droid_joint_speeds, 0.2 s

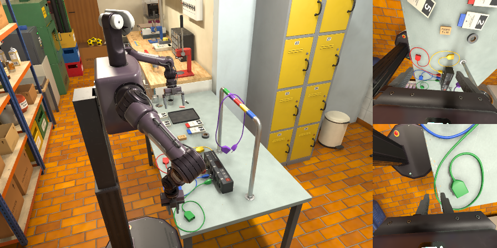R joints 50 55 -125 109 -24 -39 -136, 187 -233 824, 1 0 -100, 99 -13 1, 28. L joints 63 88 -80 100 -68 17 12, 376 403 1067, 0 -37 -93, 100 1 0, 110. Torso joints 930. Base. Camera 26 -1089 1873, 23 82 -53, 96 -29 -3

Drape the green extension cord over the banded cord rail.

[-0.17, -0.23, -0.01, -0.37, 0.18, 0.12, -0.05, 0.74, 0.00, -0.01, 0.00, -0.01, 0.00, 0.00, 0.00, 0.00, 0.000, 0.000, 0.000, 0.00]
